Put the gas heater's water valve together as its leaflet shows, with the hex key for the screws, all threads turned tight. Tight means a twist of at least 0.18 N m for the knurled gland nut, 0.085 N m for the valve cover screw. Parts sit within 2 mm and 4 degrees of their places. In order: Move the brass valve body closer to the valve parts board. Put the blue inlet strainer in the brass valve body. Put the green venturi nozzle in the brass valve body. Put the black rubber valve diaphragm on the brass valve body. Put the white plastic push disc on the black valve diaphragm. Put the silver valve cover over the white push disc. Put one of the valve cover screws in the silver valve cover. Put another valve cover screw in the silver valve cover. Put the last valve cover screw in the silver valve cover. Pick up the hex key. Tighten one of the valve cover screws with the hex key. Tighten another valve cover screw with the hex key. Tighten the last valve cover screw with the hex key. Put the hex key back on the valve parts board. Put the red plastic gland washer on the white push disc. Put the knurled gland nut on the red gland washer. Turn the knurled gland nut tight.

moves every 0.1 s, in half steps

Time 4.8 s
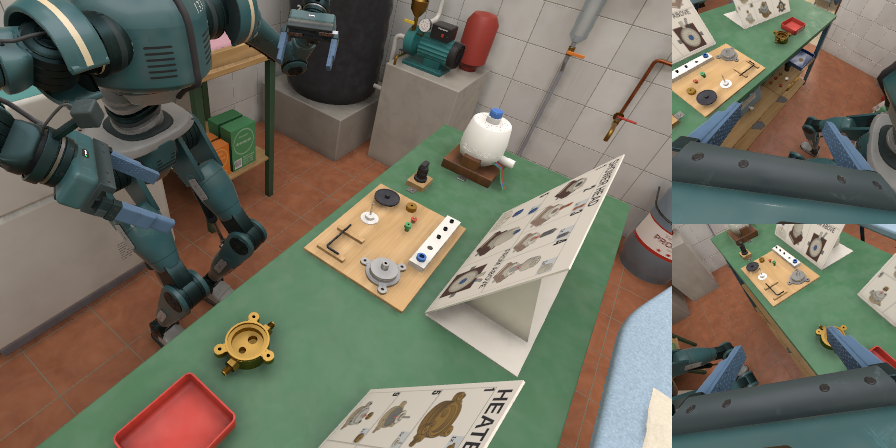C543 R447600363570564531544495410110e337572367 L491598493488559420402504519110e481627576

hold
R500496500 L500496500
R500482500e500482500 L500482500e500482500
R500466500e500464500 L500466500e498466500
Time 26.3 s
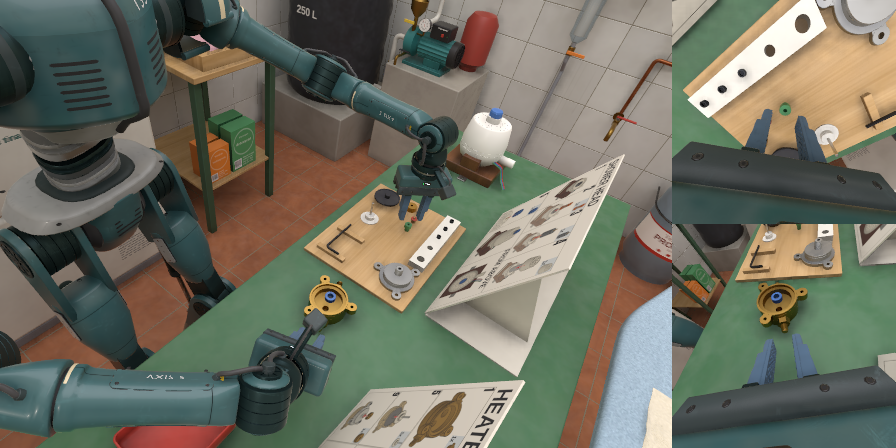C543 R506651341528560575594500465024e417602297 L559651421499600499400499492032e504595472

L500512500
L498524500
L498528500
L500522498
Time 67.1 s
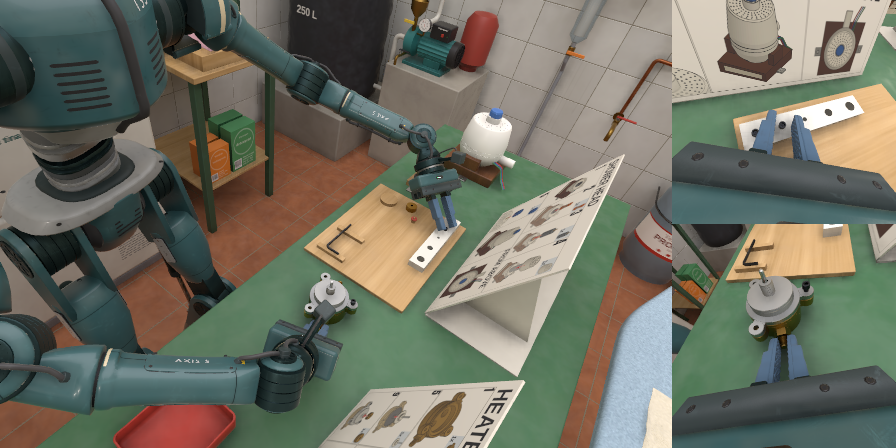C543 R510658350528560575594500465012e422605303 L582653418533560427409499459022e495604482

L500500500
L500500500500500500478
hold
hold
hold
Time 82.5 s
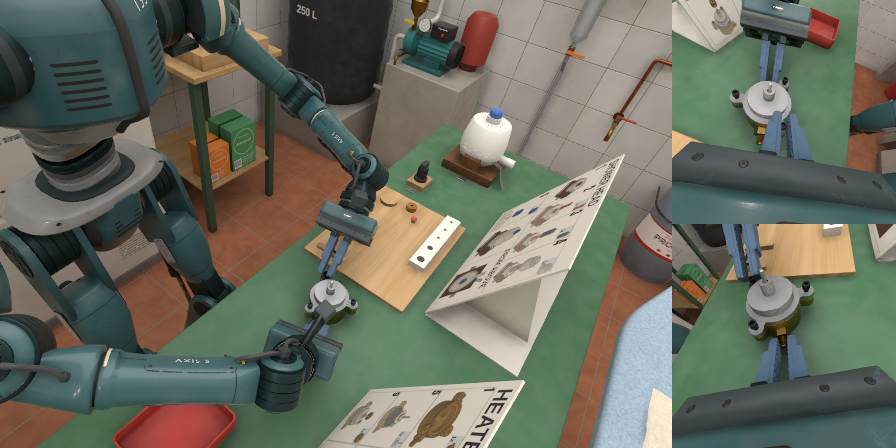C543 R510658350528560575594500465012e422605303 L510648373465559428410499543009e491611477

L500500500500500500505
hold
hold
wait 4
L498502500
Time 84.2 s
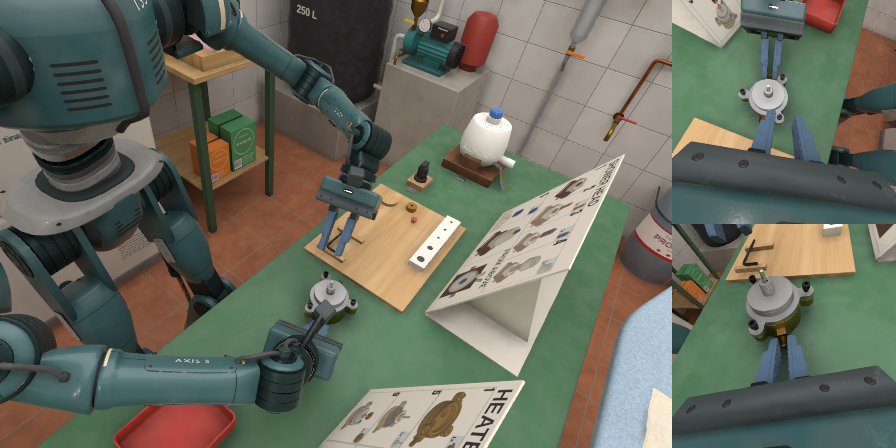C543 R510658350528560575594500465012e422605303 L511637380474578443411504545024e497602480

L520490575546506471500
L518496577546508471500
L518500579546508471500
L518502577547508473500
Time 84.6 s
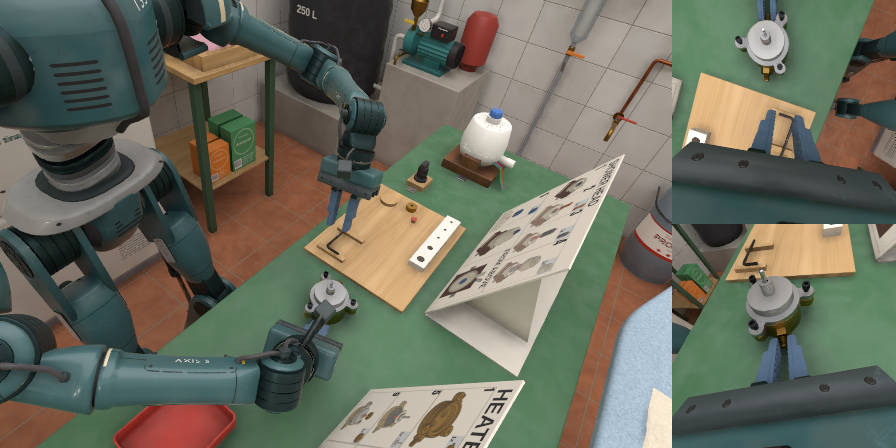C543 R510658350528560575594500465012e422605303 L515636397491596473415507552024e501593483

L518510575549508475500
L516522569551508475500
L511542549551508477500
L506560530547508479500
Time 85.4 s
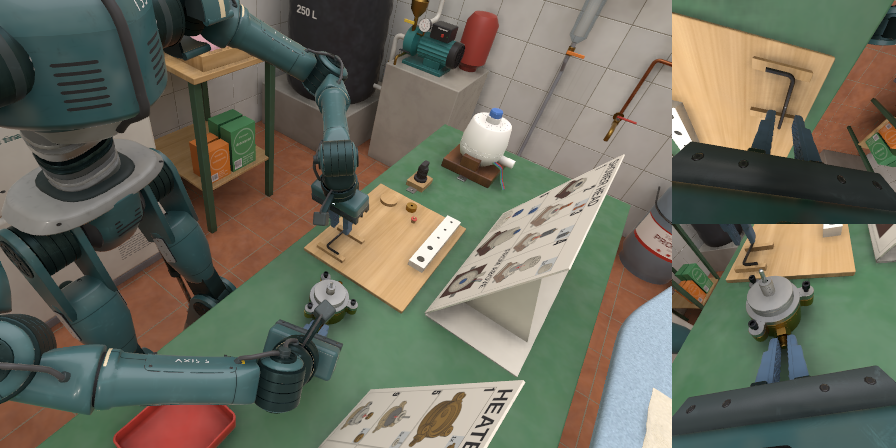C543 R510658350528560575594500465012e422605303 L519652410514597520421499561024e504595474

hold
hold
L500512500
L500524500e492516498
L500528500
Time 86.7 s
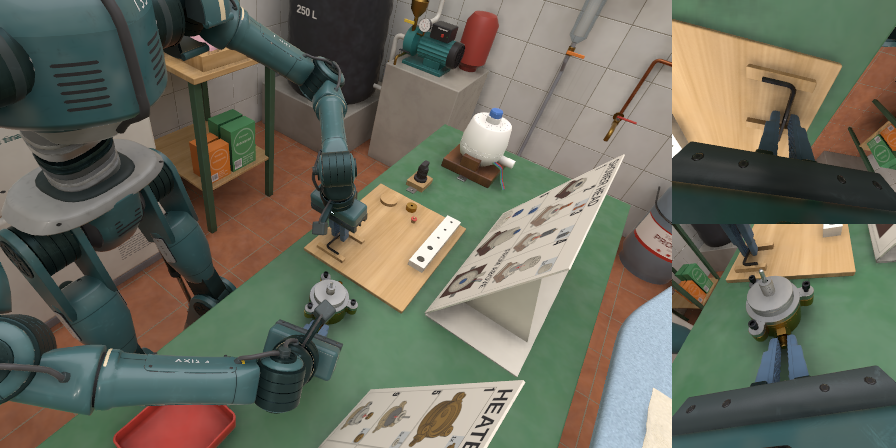C543 R510658350528560575594500465012e422606303 L519658410514597520421499561009e503598473

hold
hold
hold
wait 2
L500474500
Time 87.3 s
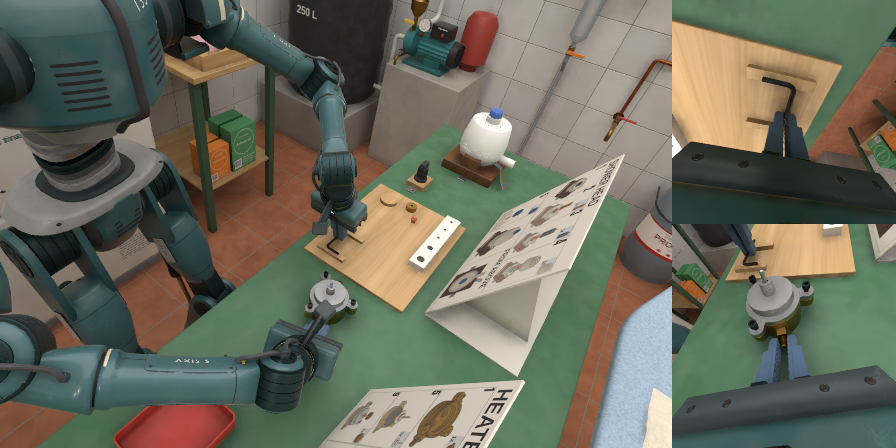C543 R510658350528560575594500465012e422606303 L518657410514597520421499561005e503598473

L498448500496498500500
L500428500484496505500
L500422500471496512500
L502418496459494516500
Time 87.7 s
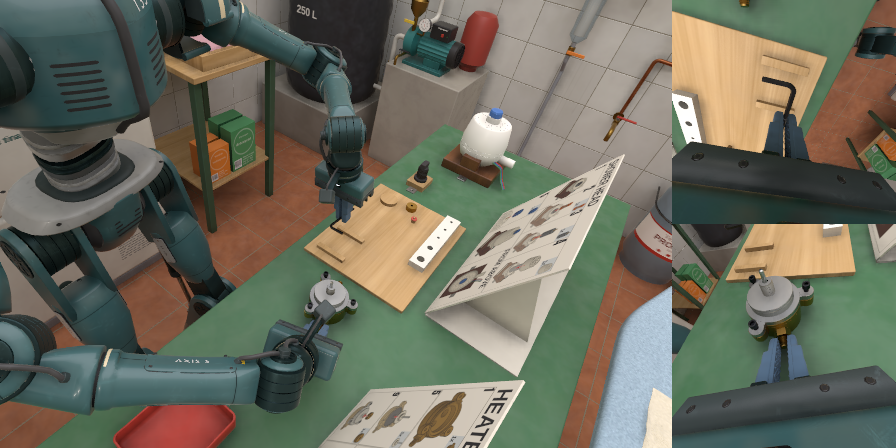C543 R510658350528560575594500465012e422606303 L518642410509599506419504559005e503592479

L501422486451492519500
L502436466449492521500
L503454444449492523500
L506474428449492525500
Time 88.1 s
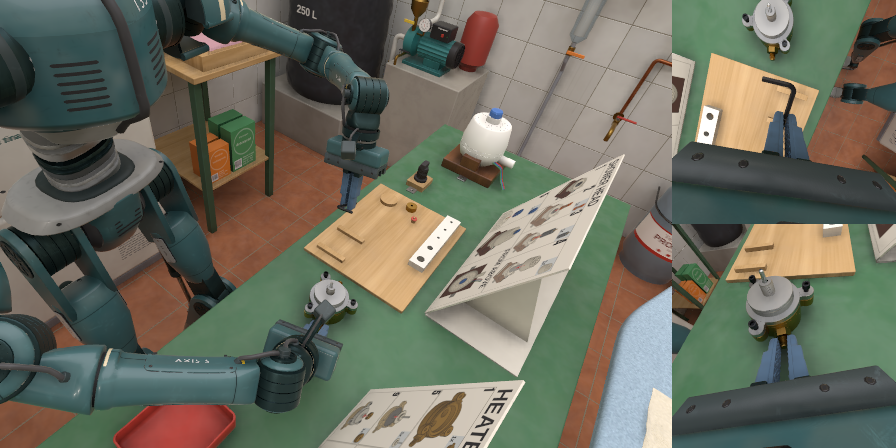C543 R510658350528560575594500465012e422606303 L519630401494595470414510551005e501589488

L508490421449492525500
L510498419449494525500
L507500417449494525500
L507502417451494527500
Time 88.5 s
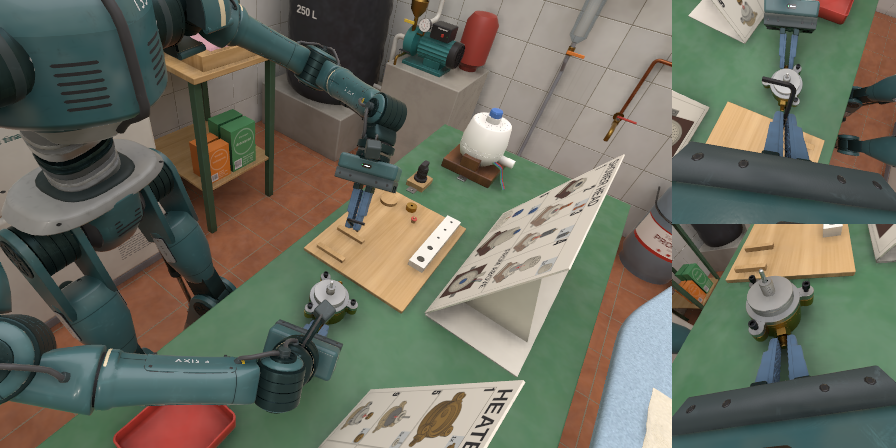C543 R510658350528560575594500465012e422606303 L521629384479576438410510543005e499595485

L506502420452494529500
L506502420452496529500
L505504418452498529500
L506512420454498529500
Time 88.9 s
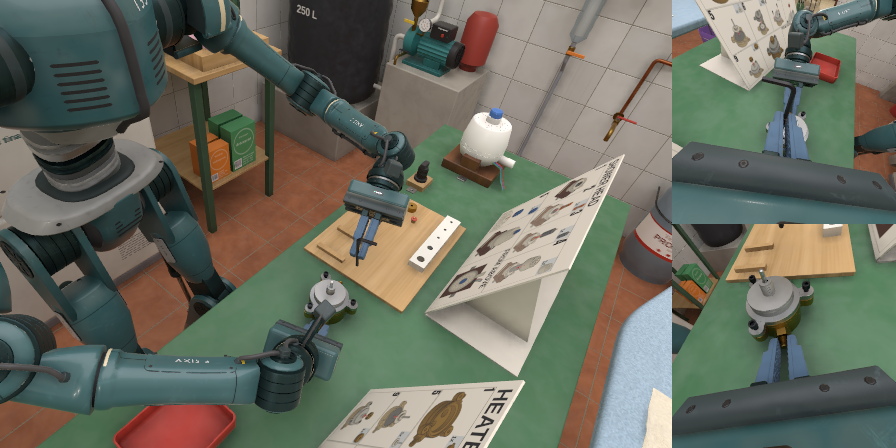C543 R510658350528560575594500465012e422606303 L522629367467544416408504538005e496607475

L504520426458498528500
L503534452473498518500
L501542480488500507500
L500530496
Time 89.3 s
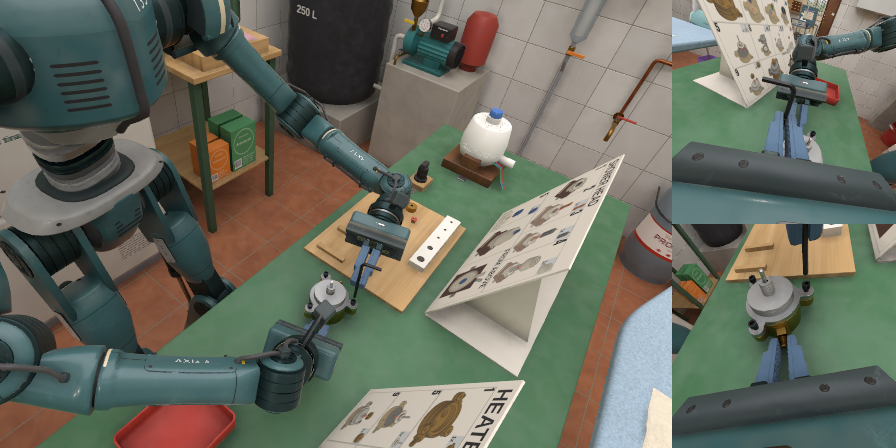C543 R510658350528560575594500465012e422606303 L523636359464525410407500537005e491615462

hold
L500502500
hold
hold
L502506502
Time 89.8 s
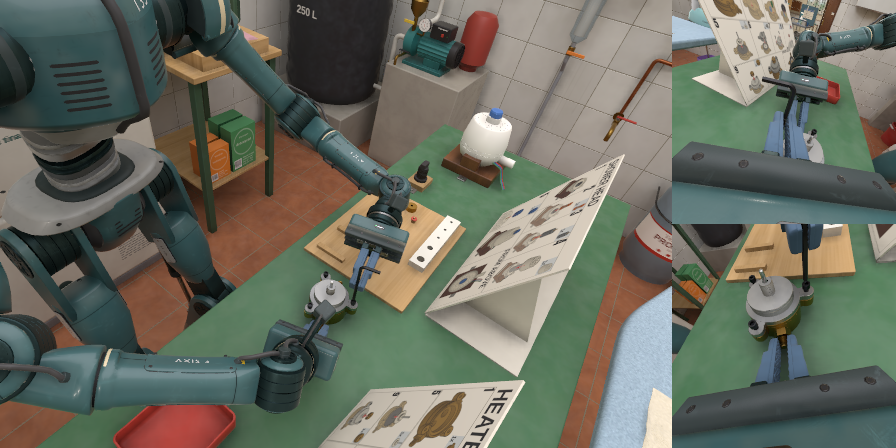C543 R510658350528560575594500465012e422606303 L523637358464525410407500537005e491615461

L502510502502498500500
L502510500
L500508500
L500506500
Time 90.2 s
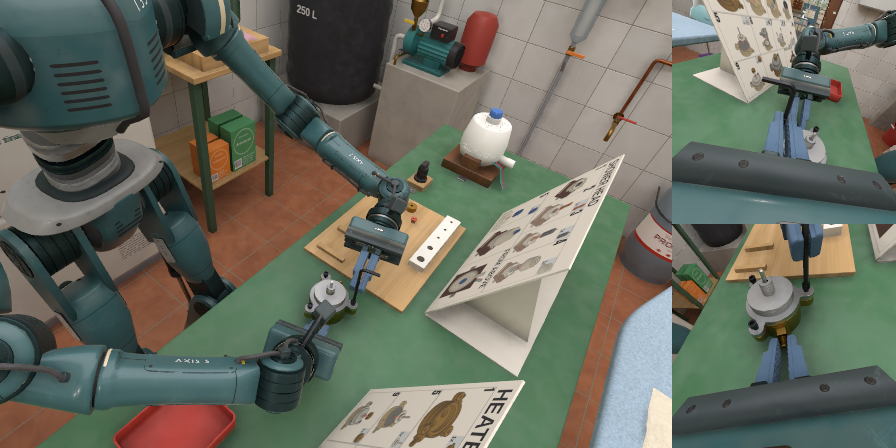C543 R510658350528560575594500465012e422606303 L523639358465526410407499536005e491615461

L500506500
hold
hold
L500500500500500500519
hold
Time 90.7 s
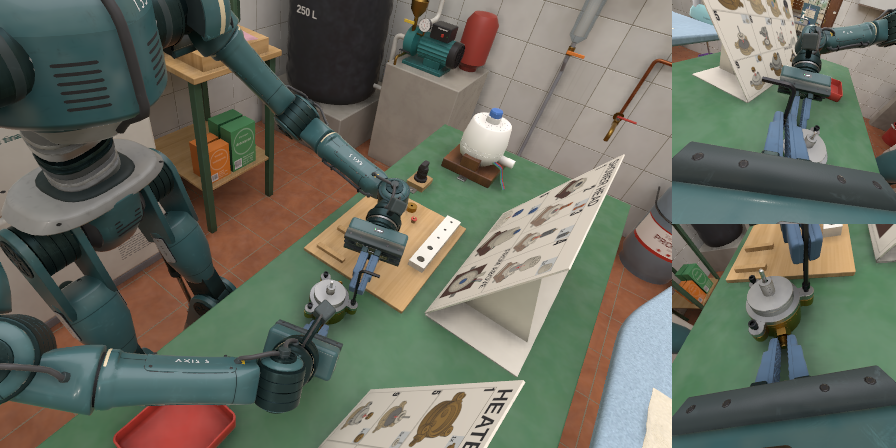C543 R510658350528560575594500465012e422606303 L523639358465526410407499536008e490616461

hold
hold
hold
hold
L507494522503502490500
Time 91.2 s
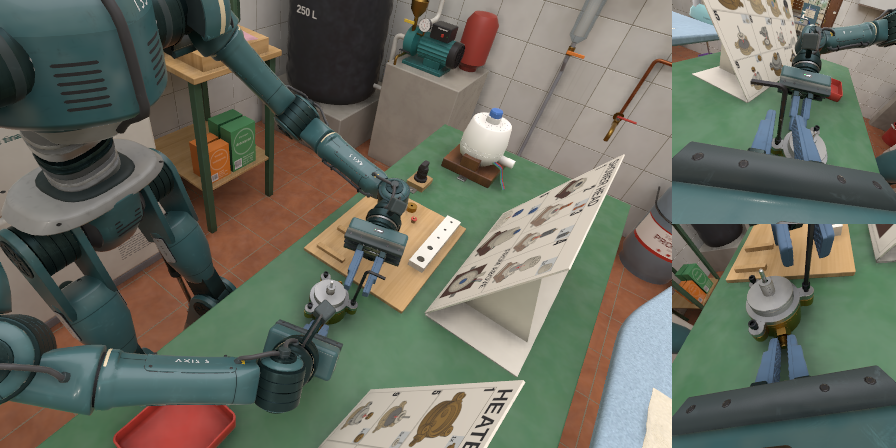C543 R510658350528560575594500465012e422606303 L523639358465526410407499536024e490616461

L516488541509506479500
L519484545516516461503
L514482535523524447500
L510476528527530440500
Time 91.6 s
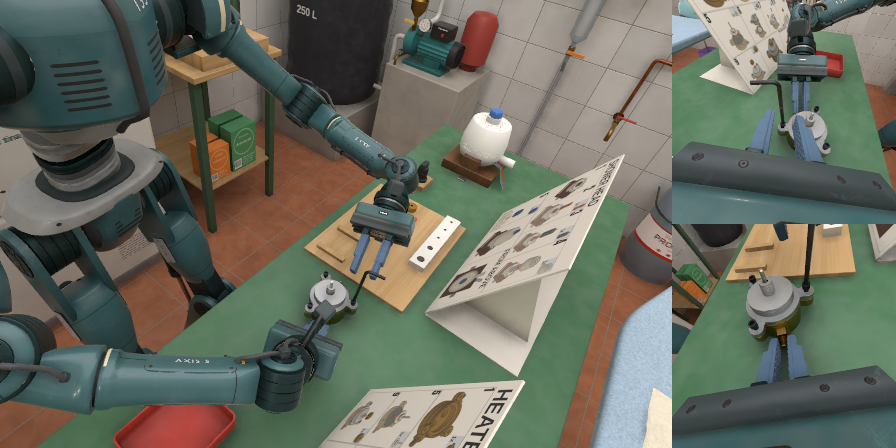C543 R510658350528560575594500465012e422606303 L526636366465544417413519546027e495609468

L509470522527534440500
L507466516527540444500
L505462510529544448500
L502460502531546450500
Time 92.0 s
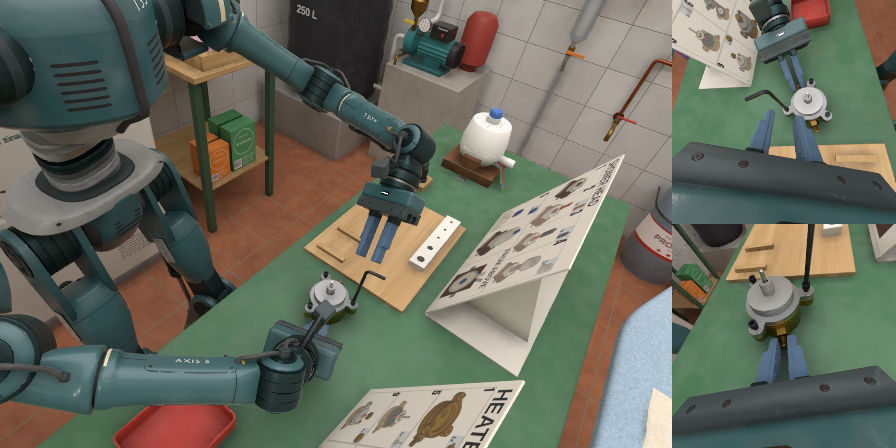C543 R510658350528560575594500465012e422606303 L527630370470572438443538573027e504598466

L500462494531548454500
L497468486532552458500
L495474476532554464500
L494486468534556468500
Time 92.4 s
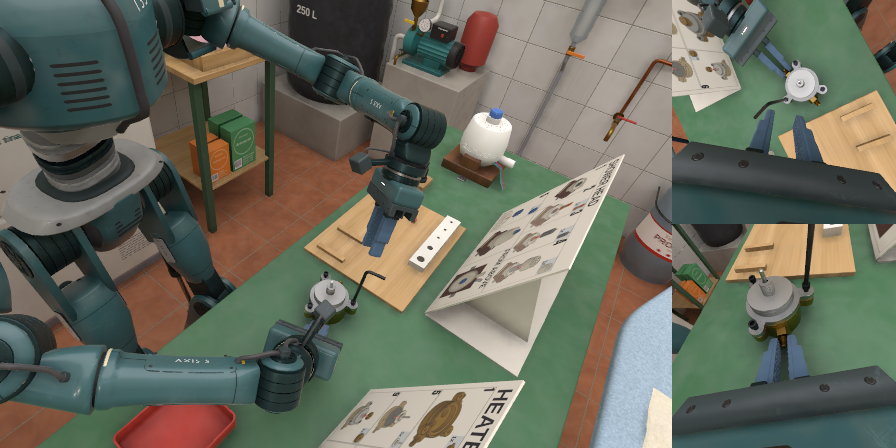C543 R510658350528560575594500465012e422606303 L527623367478592467487531594027e511587453

L494498464536558472500
L494506464537560476500
L494506466535556480500
L497504478523534489500
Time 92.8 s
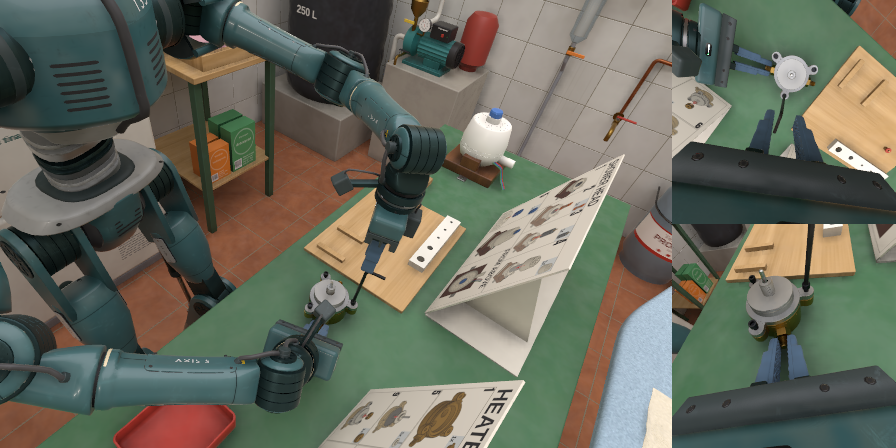C543 R510658350528560575594500465012e422605303 L525624360488599499532505595027e510577432

L500500492508512496500
hold
hold
L498522502498500502500
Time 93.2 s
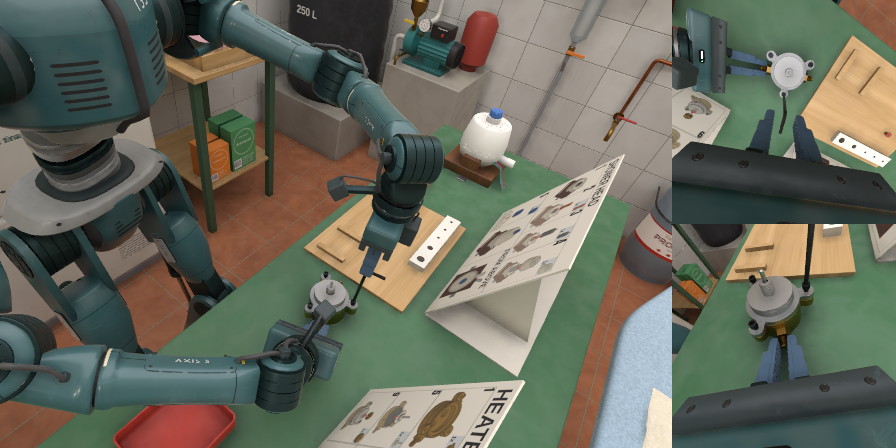C543 R510658350528560575594500465012e422606303 L525624359490599503537501593027e510576429

L498540506496502502500
L498544506496502502500
L498534502
L498520498498500502500
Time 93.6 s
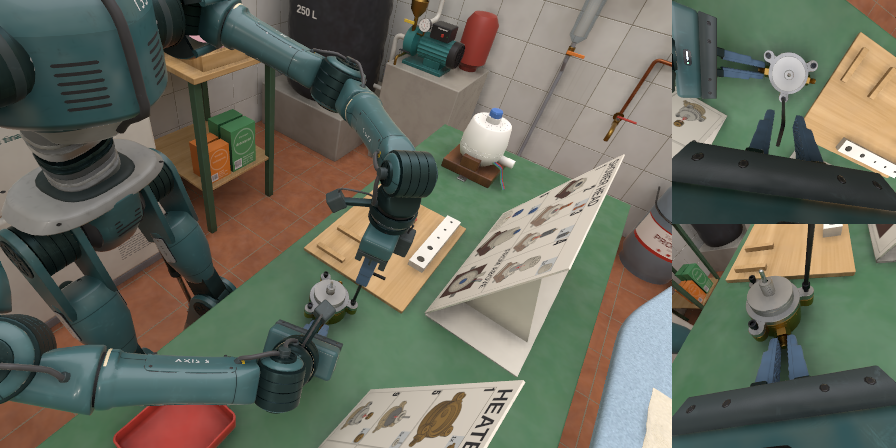C543 R510658350528560575594500465012e422606303 L525631360489599501538503592027e509580431

hold
hold
hold
L500498500500500500473
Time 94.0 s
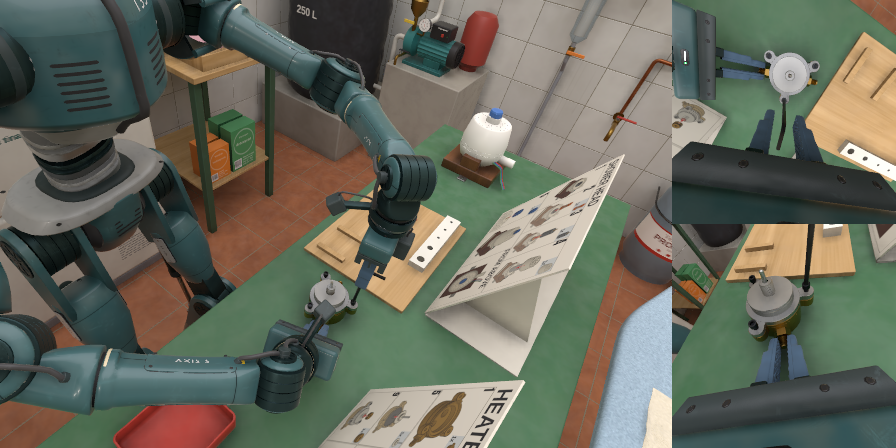C543 R510658350528560575594500465012e422606303 L525632359488599500538504592027e509580431

hold
hold
hold
hold
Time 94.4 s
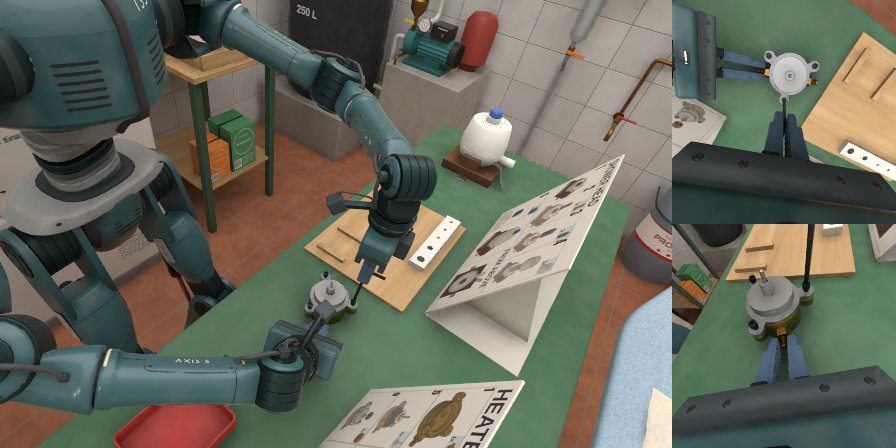C543 R510658350528560575594500465012e422606303 L525632359488599500538504592004e509580431

hold
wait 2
L492502500499498488500e499512514
L486502501499502478500
L488502501497526482500
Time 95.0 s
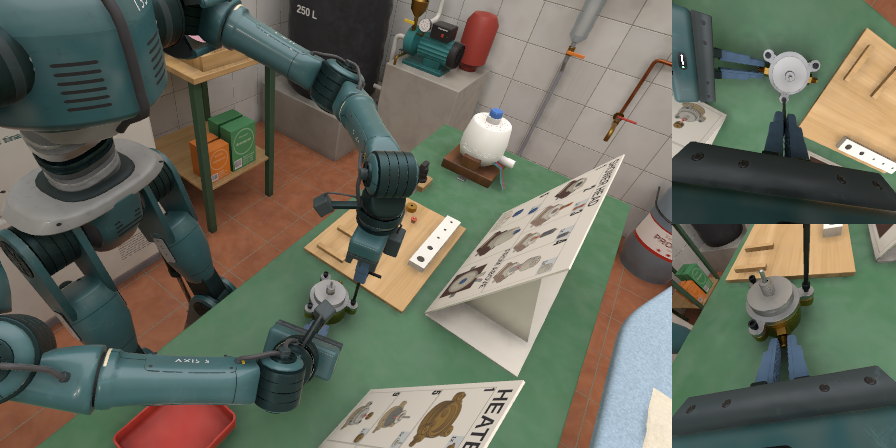C543 R510658350528560575594500465012e422605303 L523632360498600500540501591004e509582433

L496502500498550494500
L500502500500562500500
L500500500500560500500
L500494500500536500500
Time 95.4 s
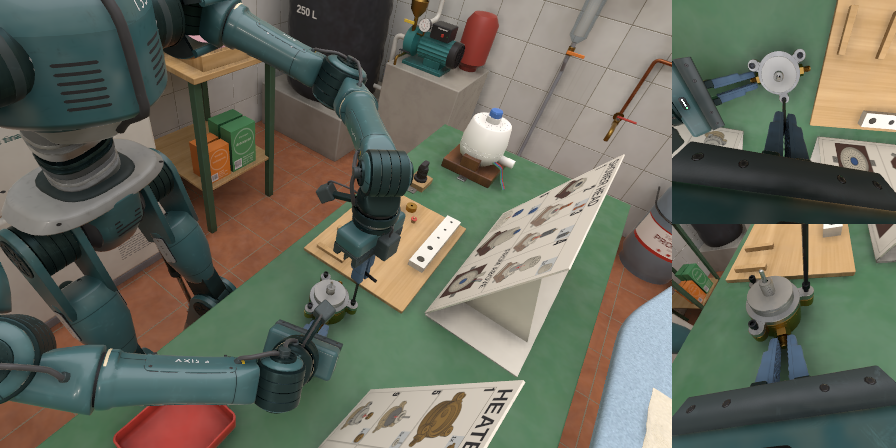C543 R510658350528560575594500465012e422606303 L523632360499600499574501567004e510580434

L500486500500500500500
L500486500500448500500
L498494500500404500500
L498500500500382500500e494518496
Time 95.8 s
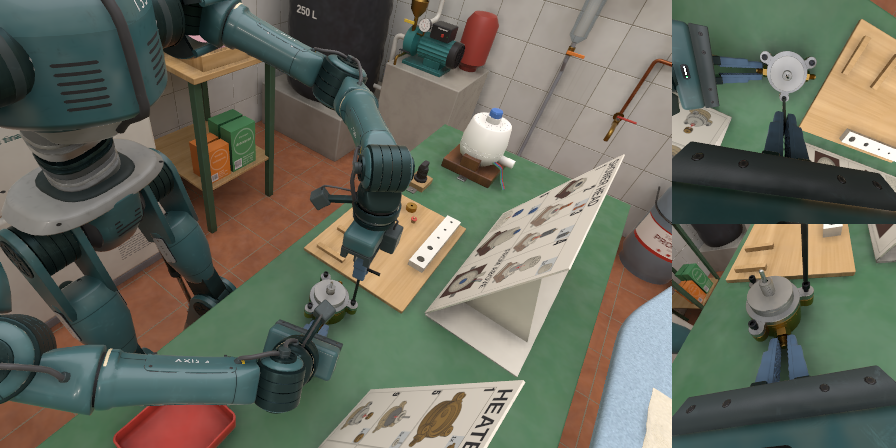C543 R510658350528560575594500465012e422606303 L523630360499600499537501593004e510580434

L498500500500380500500
L500500500500380500500
L500500500500378500500
L500502500498378500500e492522492
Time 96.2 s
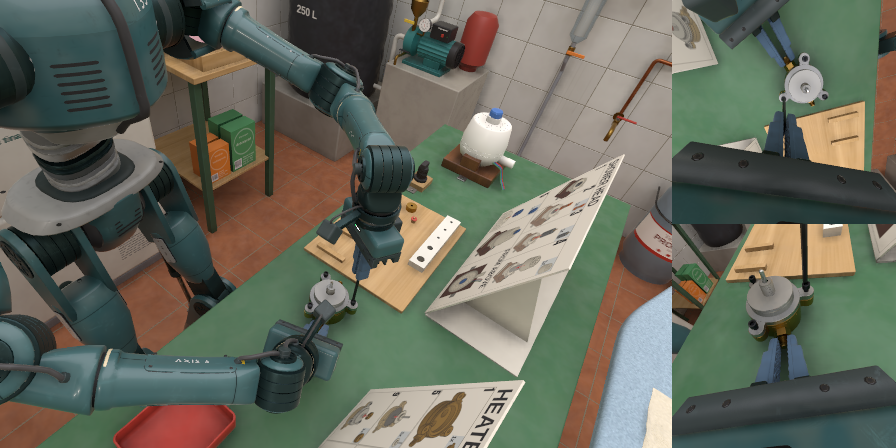C543 R510658350528560575594500465012e422606303 L523630360499600500451500587004e509583433

L500500500498378500500
L498500500500380500500
L500500500500380500500
L500502500500378500500
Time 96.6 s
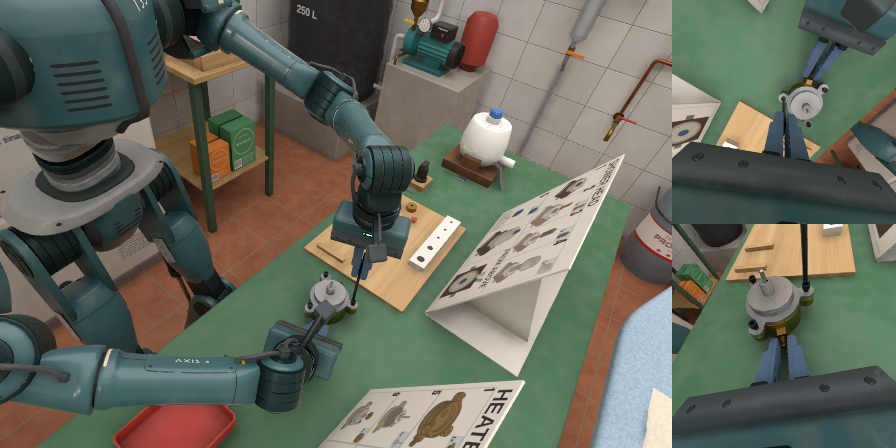C543 R510658350528560575594500465012e422606303 L523630360499600499402499518004e507588432

L500500500500378500500
L500500500502378500500e496506494
L500500500500378500500e500500498
L500498500500378498500e500498500
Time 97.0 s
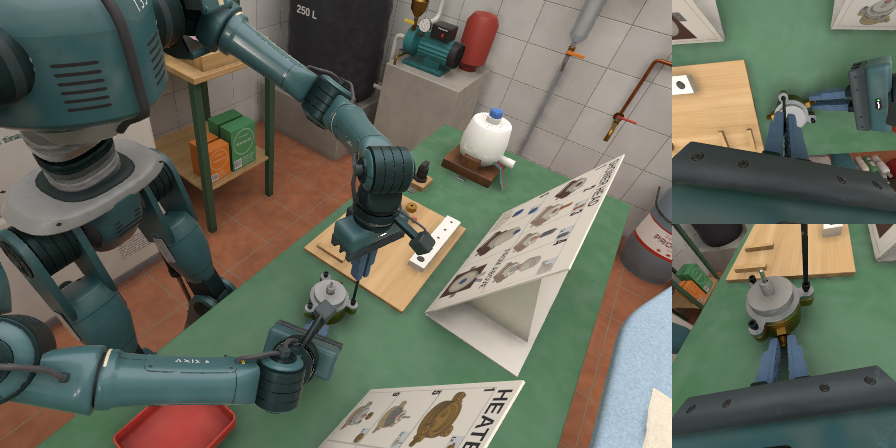C543 R510658350528560575594500465012e422606303 L523630360499600499424499435004e506589431

L500500500500378500500
L500500500500380500500e502498500
L500500500500380500500
L500500500500378500500e502496502
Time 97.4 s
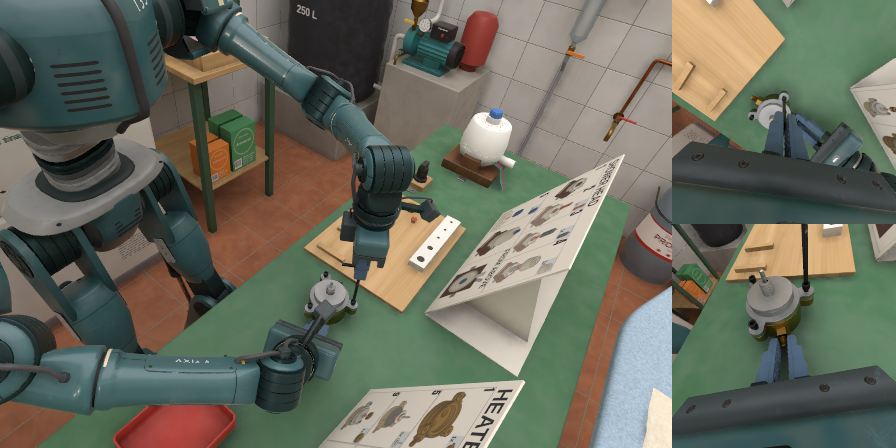C543 R510658350528560575594500465012e422606303 L523630360499600499501499400004e506590431

L500500500500378500500
L502500500500378500500e502498500
L500500500500378500500
L500502500500378500500
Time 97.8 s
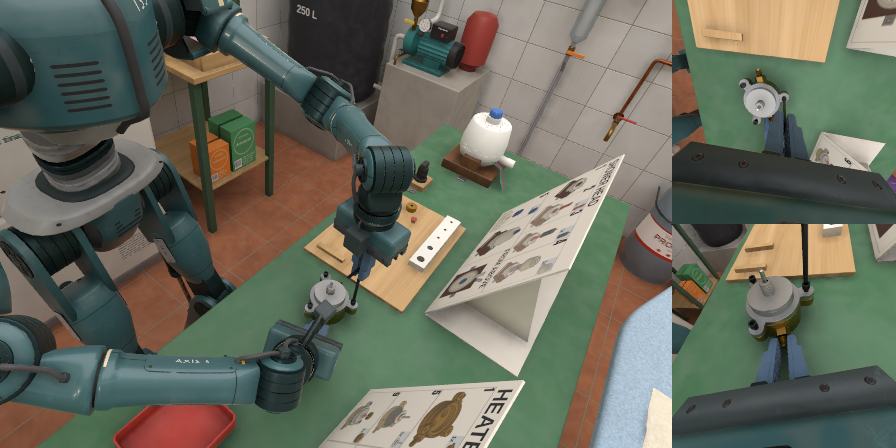C543 R510658350528560575594500465012e422606303 L523630360499600499579500438004e506590431

L498504500500386500500
L498508500500428500500
L500508500500472500500
L500508500
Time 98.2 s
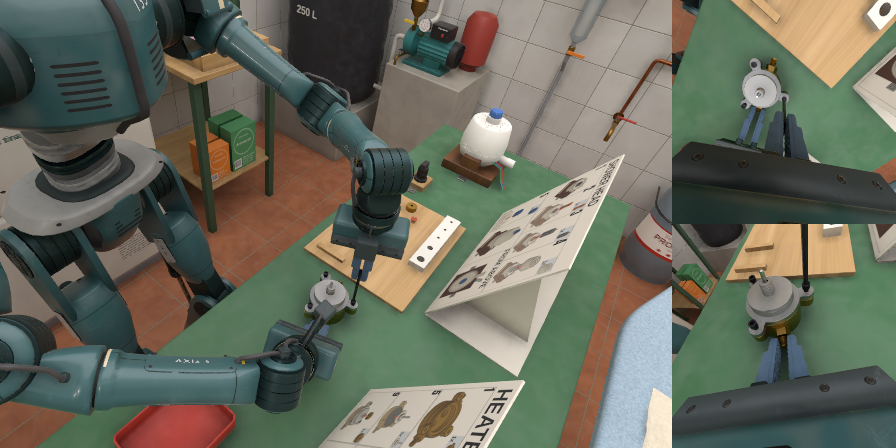C543 R510658350528560575594500465012e422606303 L523631359499600499597501477004e504593430

L498508500
hold
hold
L500502500500550502500
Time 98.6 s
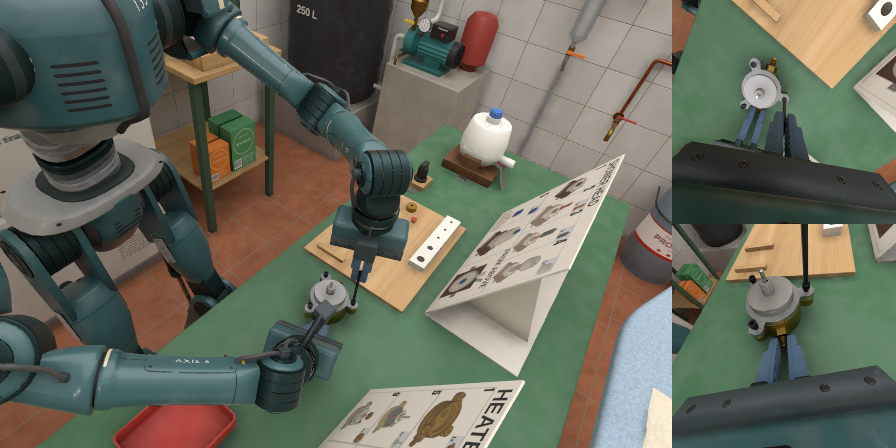C543 R510658350528560575594500465012e422606303 L523632359499600499597500474004e504593431

L500502500500600502500
L500502500500622500500
L500502500500622500500
L500502500500622500500
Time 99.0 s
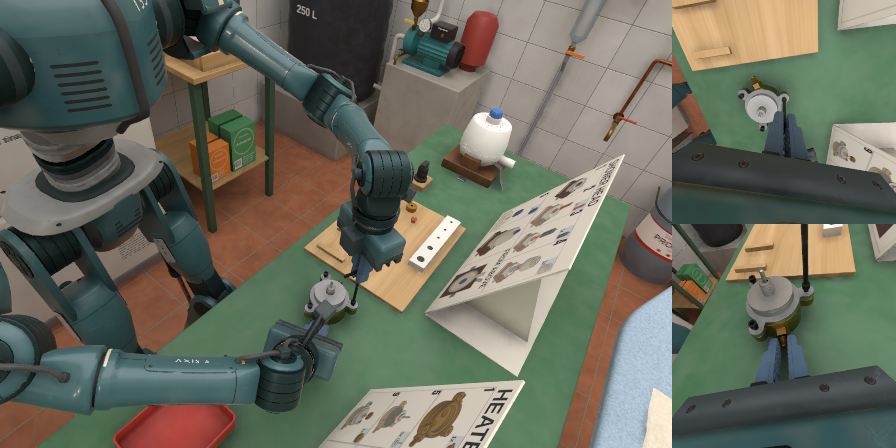C543 R510658350528560575594500465012e422606303 L523632359499600499542500409004e506589432

L500502500500622500500
L500502500500622500500
L500502500500622500500
L500502500500622500500
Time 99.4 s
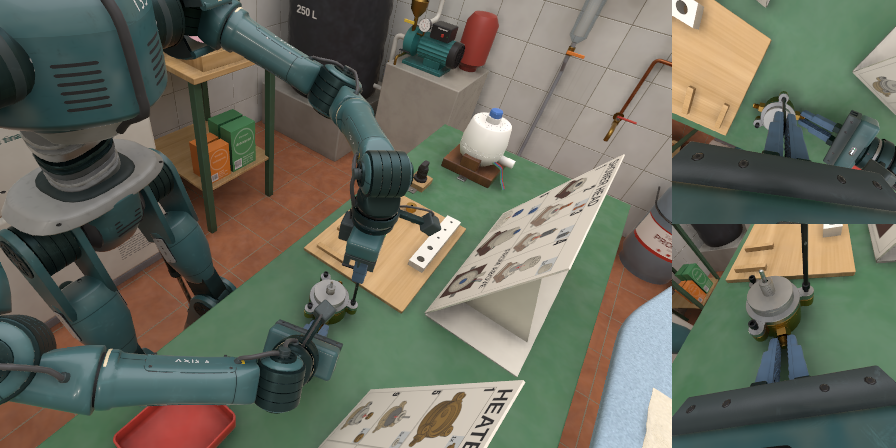C543 R510658350528560575594500465012e422606303 L522632360499600500456499410004e509584433

L502502500500622500500
L502502500500622500500
L502502500500622500500
L500502500500622500500
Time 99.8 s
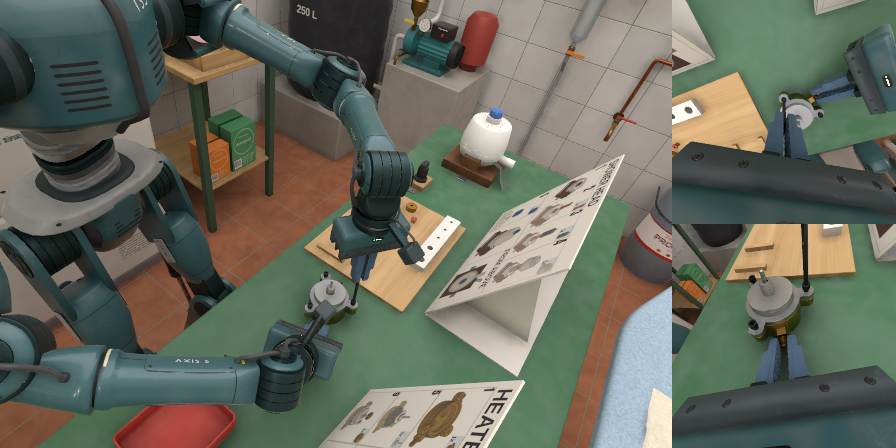C543 R510658350528560575594500465012e422606303 L523632360499600500403499477004e510581433

L500502500500622500500
L500502500500622500500
L500502498500622500500
L500502498500624500500e500498502
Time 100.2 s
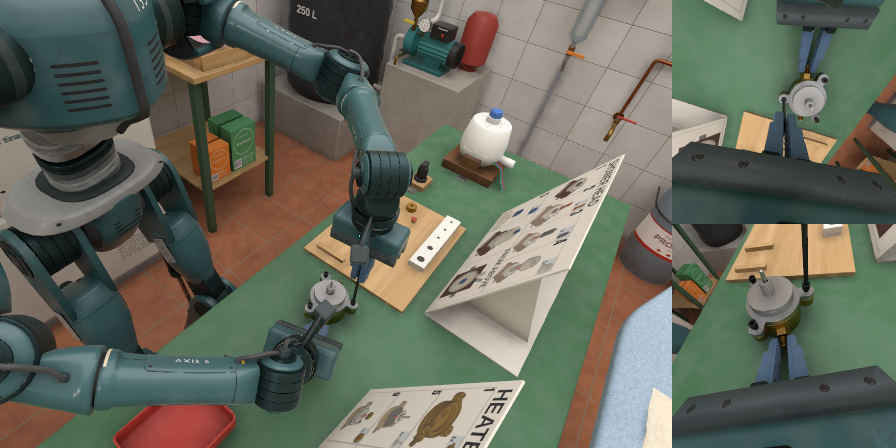C543 R510658350528560575594500465012e422606303 L523632360499600500421499561004e511577434

L500502498500624502500
L500502500500622502500
L500502500500622502500
L500502500500622500500
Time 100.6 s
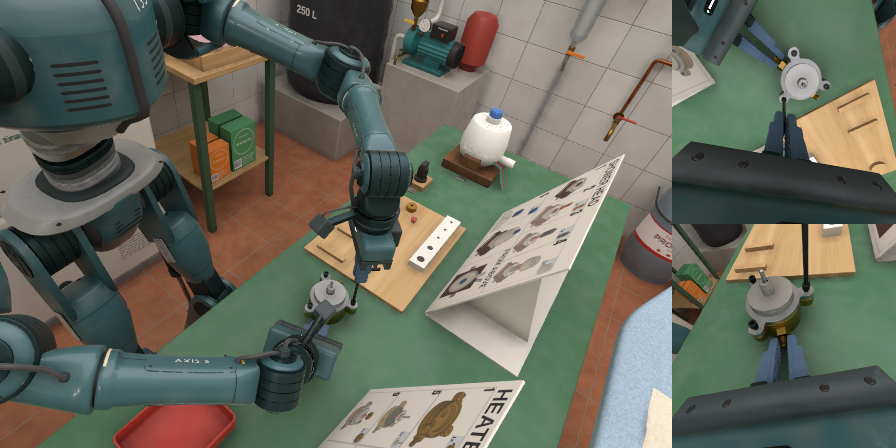C543 R510658350528560575594500465012e422606303 L523632360499600500498500600004e511576434

L500502500500622500500
L500502500500622500500
L500500500500614502500
L500492500502570500500
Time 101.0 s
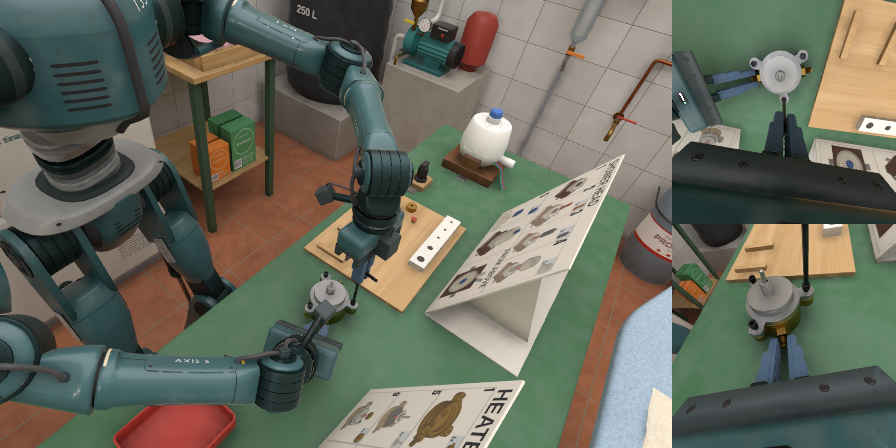C543 R510658350528560575594500465012e422606303 L523632360499600499572502569004e512574434

L498486500502514500500
L498486500500450500500
L500494498498404500500
L500500500500382500500
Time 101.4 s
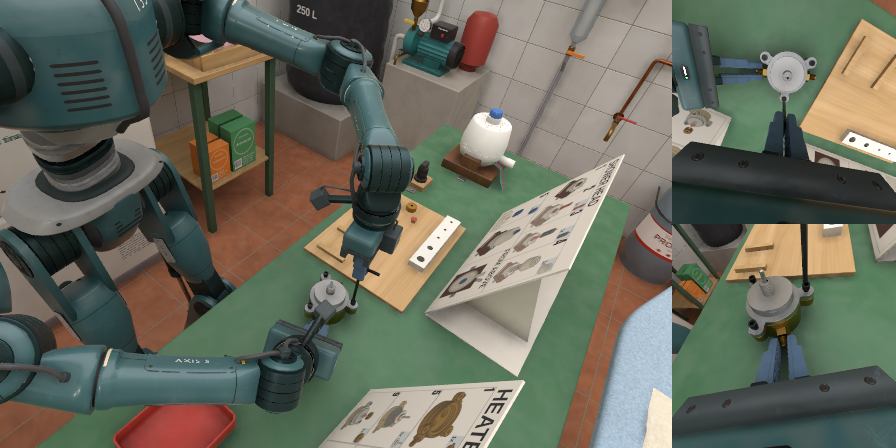C543 R510658350528560575594500465012e422606303 L523631360499600499537501593004e512573434

L500500500500380500500
L500500500500380500500
L498500500498378500500
L500500500498378500500e496518500
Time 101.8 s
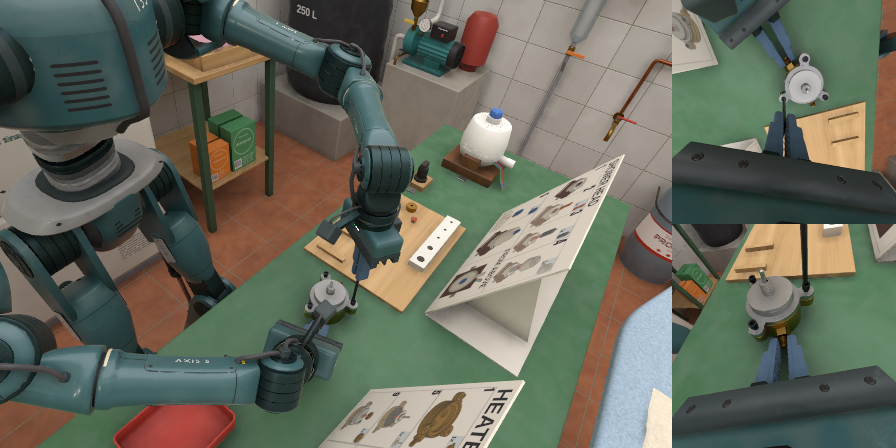C543 R510658350528560575594500465012e422606303 L522630360499600499451500587004e512575434

L500500500500378500500
L498500500500378500500
L500500498500378500500
L500500500500380500500
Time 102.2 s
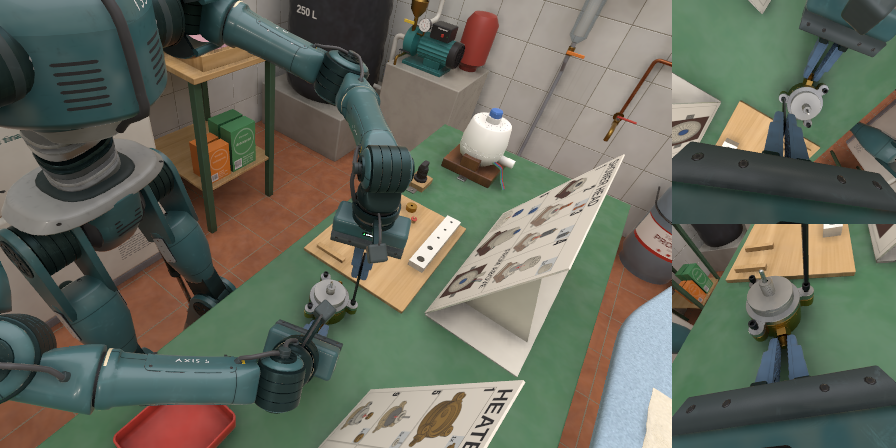C543 R510658350528560575594500465012e422605303 L522630359499600500402499518004e511578434

L500500500500380500500
L500500500500378500500
L500500500500378500500
L500500500500378500500
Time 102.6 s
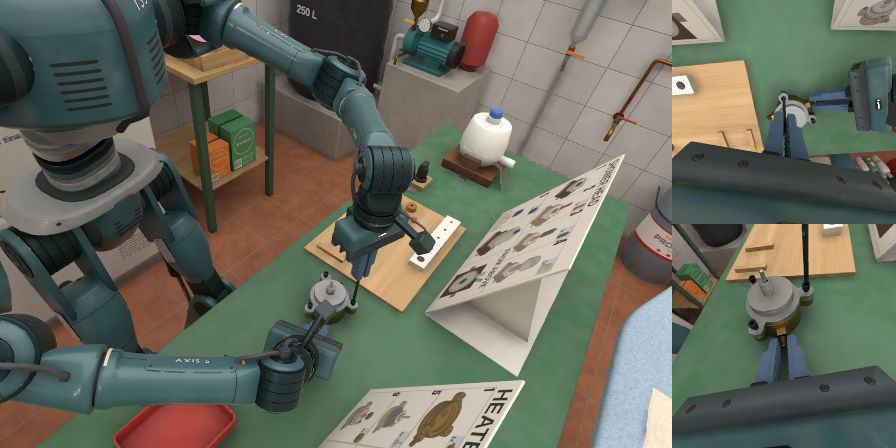C543 R510658350528560575594500465012e422605303 L522630360498600500424499435004e510580433

L500500500500378500500
L500500500500378500500e492522496
L498502500500380500500
L498502500500380500500
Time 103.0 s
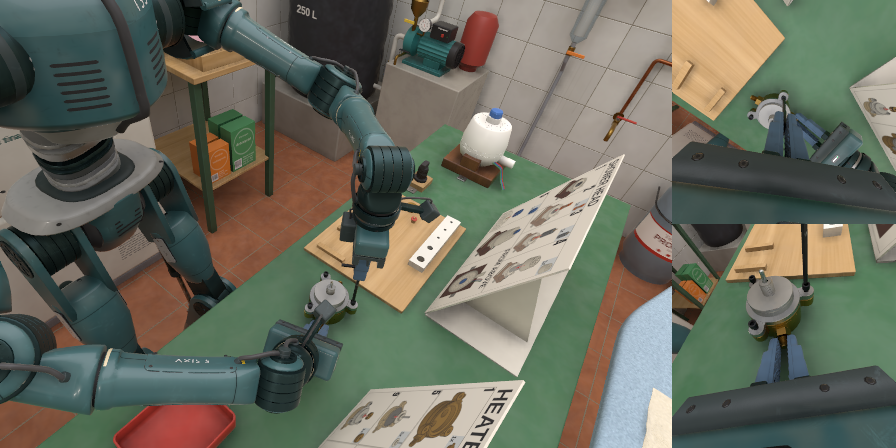C543 R510658350528560575594500465012e422605303 L522631359499600499501499400004e508585433

L500500500502378500500
L500498500502378500500
L500500500500378500500
L500504500500378500500
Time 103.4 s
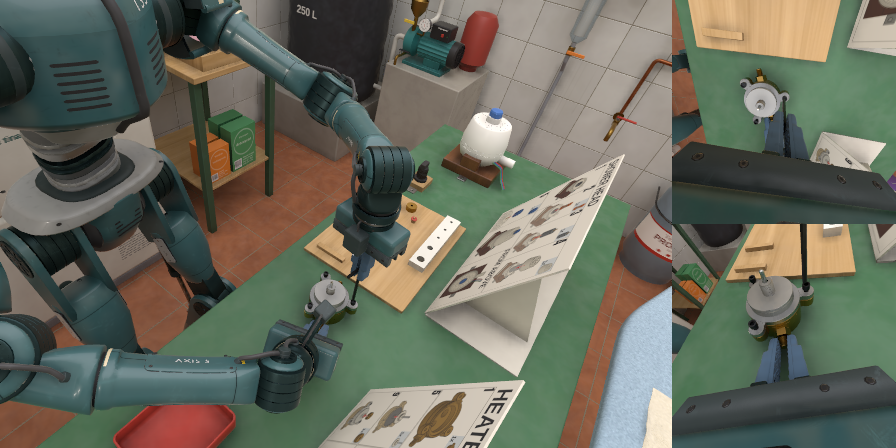C543 R510658350528560575594500465012e422605303 L523630360499600499579501438004e507588432

L500504500500388500500
L498506500500428500500
L500508500
L500508500500496500500
